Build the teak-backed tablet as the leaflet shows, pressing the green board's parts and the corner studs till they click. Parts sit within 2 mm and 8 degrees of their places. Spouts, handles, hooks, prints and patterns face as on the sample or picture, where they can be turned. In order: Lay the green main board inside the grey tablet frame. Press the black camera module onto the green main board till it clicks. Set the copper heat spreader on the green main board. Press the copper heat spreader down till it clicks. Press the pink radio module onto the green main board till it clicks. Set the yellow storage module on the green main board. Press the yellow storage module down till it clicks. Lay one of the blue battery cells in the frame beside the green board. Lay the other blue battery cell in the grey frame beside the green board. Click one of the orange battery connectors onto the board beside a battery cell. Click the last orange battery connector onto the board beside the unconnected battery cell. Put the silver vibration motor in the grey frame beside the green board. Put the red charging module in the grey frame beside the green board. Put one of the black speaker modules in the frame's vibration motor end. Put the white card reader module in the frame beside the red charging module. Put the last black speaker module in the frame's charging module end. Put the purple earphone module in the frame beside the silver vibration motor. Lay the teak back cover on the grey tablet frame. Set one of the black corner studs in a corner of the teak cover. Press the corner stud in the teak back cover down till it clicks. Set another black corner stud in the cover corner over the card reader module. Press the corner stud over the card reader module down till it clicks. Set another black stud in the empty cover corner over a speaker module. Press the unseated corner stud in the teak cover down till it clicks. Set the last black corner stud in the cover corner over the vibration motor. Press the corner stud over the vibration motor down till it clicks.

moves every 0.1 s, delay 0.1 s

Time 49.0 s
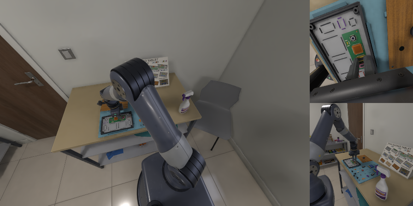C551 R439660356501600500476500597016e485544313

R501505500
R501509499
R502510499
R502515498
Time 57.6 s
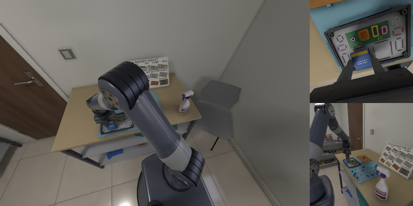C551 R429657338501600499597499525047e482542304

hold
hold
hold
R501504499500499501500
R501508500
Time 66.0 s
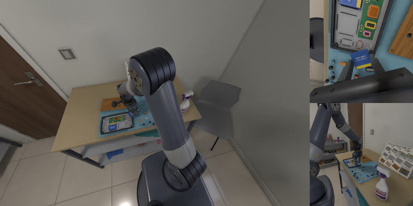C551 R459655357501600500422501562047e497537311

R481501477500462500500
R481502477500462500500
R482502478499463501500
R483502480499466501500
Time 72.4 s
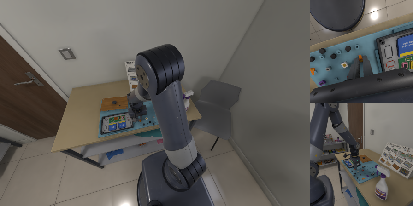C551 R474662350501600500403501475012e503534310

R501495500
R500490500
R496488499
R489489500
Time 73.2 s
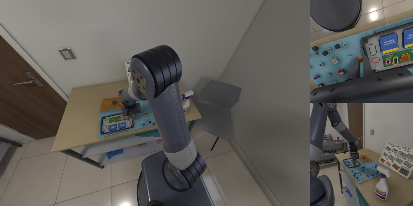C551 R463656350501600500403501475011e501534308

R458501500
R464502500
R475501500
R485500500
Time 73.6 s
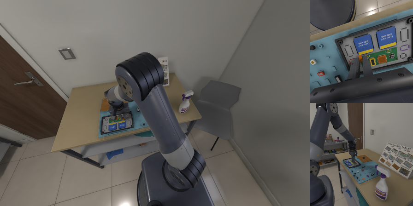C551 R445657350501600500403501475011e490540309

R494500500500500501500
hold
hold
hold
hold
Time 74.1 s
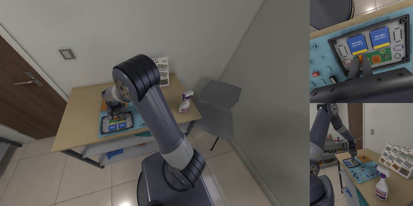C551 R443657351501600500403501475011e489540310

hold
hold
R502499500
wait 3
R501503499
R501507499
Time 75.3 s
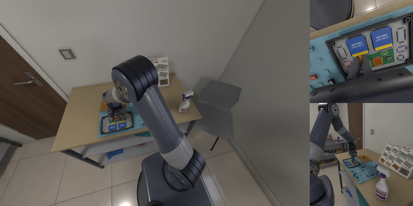C551 R443661350501600500403501476011e487542311

R502505500
R502508499
R502511499
R502513499
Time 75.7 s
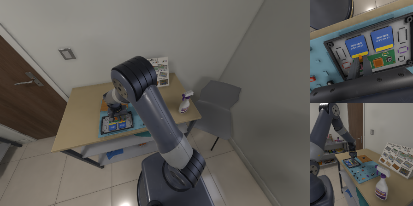C551 R443662351500600500403500476011e487542311

hold
hold
R502507499
R501501500500500500510
R501500500500500500507
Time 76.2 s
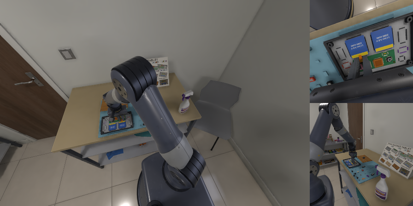C551 R443662351500600500403500476011e487542312

hold
hold
R501499500
R501494500
R502489500500500500504
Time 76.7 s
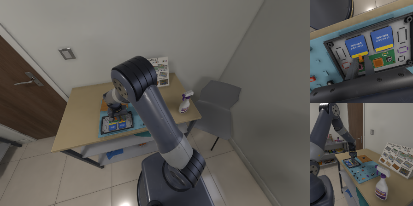C551 R443661350501600500403500476018e487542311

R507485500
R514485501501502500500
R525485502501504500500
R536486503501505500500
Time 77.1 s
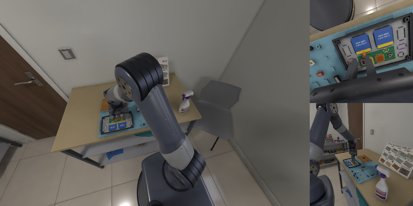C551 R449655351501600500402501479022e493537308

R545491505502507500500
R550496506502508500500
R553499506502508500500
R554500505502508500500
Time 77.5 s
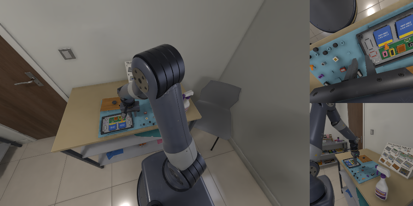C551 R467652353500600503401501489022e502533306

R553501505502508499500
R552502506502507499500
R552504506502507500500
R551506505502508500500
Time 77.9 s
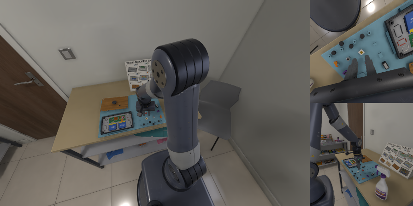C551 R489653355501600505400501500022e512529305

R548507505502508500500
R540506504502506499500
R529505503501504499500
R517503502
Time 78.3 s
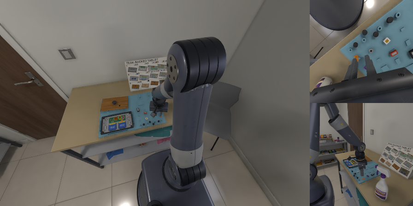C551 R508656357501600508401500511022e520528305

R508502500500501500500
hold
hold
hold
hold
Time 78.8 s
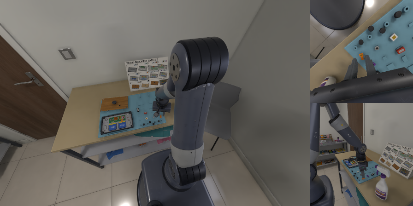C551 R511657357501600508401500512022e522528306

hold
R500500500
R499500500
hold
R500500500
hold
R501500500
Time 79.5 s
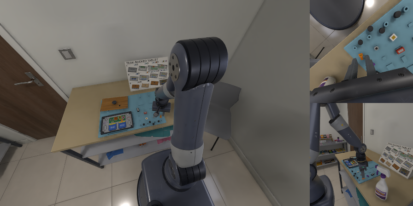C551 R511657358501600508401500512022e521529307

R501505500
R501510499501500500500
R501511499
R500510500
R500508500
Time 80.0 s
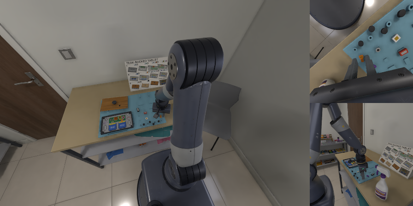C551 R511661357501600509401500512022e521530309

R500505500500500500478
hold
hold
hold
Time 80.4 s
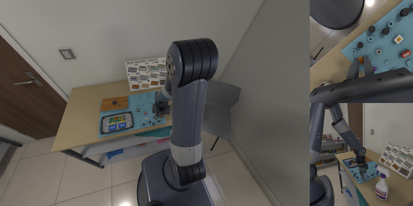C551 R511663358501600509401500512012e520531312

hold
R501496499
R500490499500501500500
R497488499500504500500
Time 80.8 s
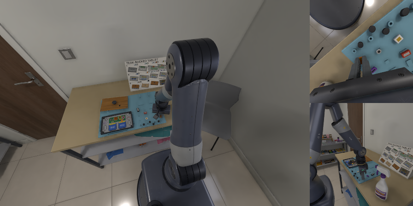C551 R511662357501600509401500512000e520530311

R495490500500505500500
hold
R500499500
R501500500500500500519
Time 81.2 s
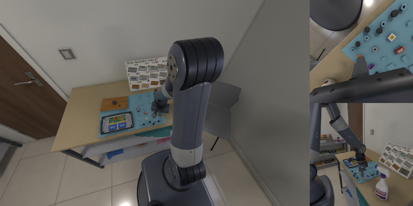C551 R510658357502600509401500517000e520529308

R501500499499499500500
R501500498498499500500
R502500496496498501500
R503500494495497501500
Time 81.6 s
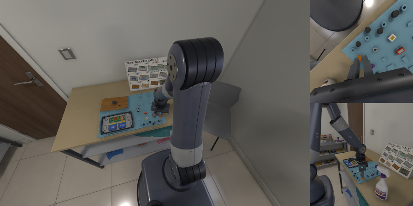C551 R510658357502600506401501516019e521529308

R503500495495497501500
R502500496496498501500
hold
hold
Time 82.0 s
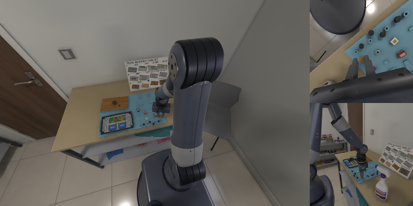C551 R511659355500600500401500512019e521530309

R501504500500501500500
R501508500500502499500
R501509499
R500508499500501500500
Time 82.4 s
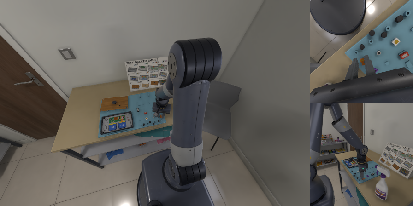C551 R511660355501600500401501513019e521530311

R500506500
R501504500500500500489
hold
hold
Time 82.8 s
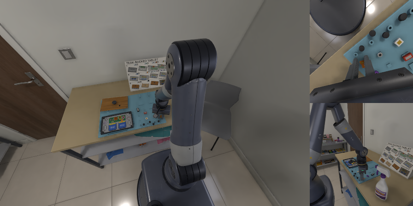C551 R511663355501600499401501514013e520532313

hold
R500499499
R500494499500500500496
R500489500500501500500
R496488501500504500500
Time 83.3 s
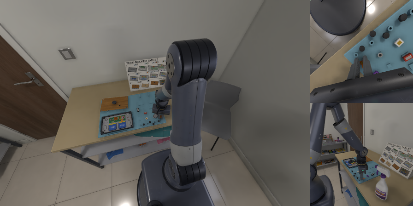C551 R511662355501600499401501514012e521531311

R491488501500507500500
R483489502500514500500
R475490503500522501500
R467493505500527501500
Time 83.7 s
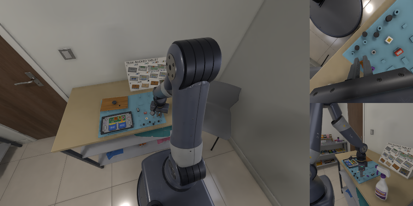C551 R507657355501600499403501526012e520530309

R463497505500530500500
R462500505500532500500
R462501505501533501500
R462502505501532501500
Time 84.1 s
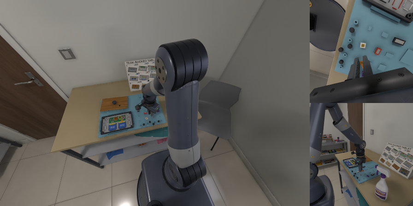C551 R491656358501600499424501565012e513531310

R462504505500532500500
R466504505500529500500
R472504504500525501500
R480503502500518501500
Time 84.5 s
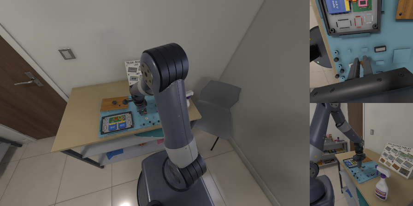C551 R474658360501600500465500594012e503536314

R488502501500511501500
R495500500500506501500
hold
R501499500500500500500
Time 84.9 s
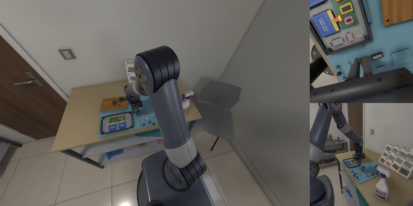C551 R469659361500600500480500598012e501537314

hold
R501500500
R501503500
R501506500
R501507500
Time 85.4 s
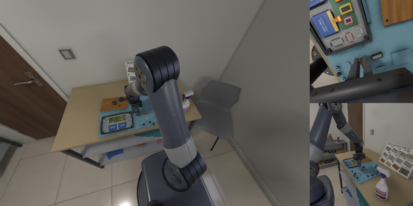C551 R469659361500600500480500598012e501537315

R501506500
R501505499
R501503499501500500510
R501501500501500500508
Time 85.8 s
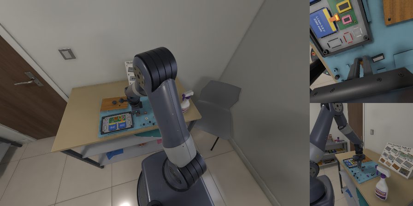C551 R469662361501600500480501598012e500538316

hold
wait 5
R501499499
hold
hold
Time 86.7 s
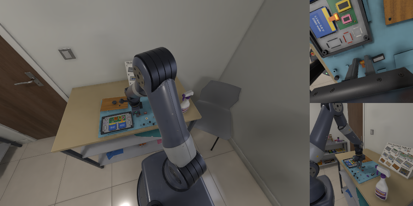C551 R469662361501600500480500598020e500538316

hold
R503499500
R506499500
R506499501
R505500501499499500500
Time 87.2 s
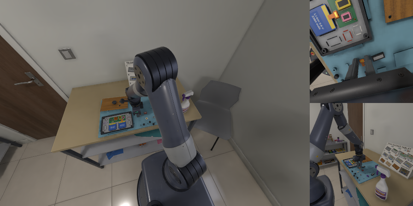C551 R471662361501600500480500598020e500538316

R504500500
R503499500500500500500
hold
R501499499500500500481
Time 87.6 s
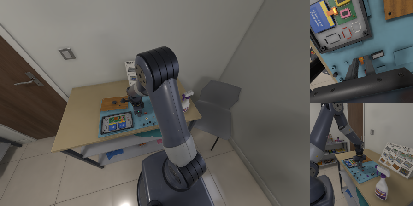C551 R472662362501600500479500598020e501538317

hold
hold
hold
R500499500
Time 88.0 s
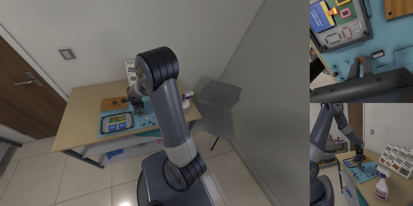C551 R472662361501600500479501598011e501538316

R501494500
R500490499500501500500
R497489498500504500500
R493490497500508500500
R485490495500515500500
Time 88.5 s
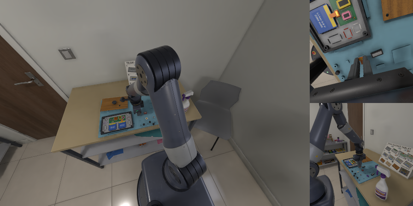C551 R471659361501600500482501598011e502537315

R478492492500522501500
R472495490500528501500
R469498489500532500500
R466499488500534500500
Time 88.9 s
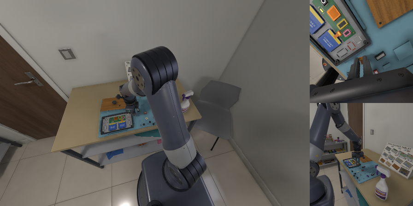C551 R462656358500600500512500599011e499537312

R467499488500534500500
R467500488500534500500
R467500488500534501500
R467501488500534501500
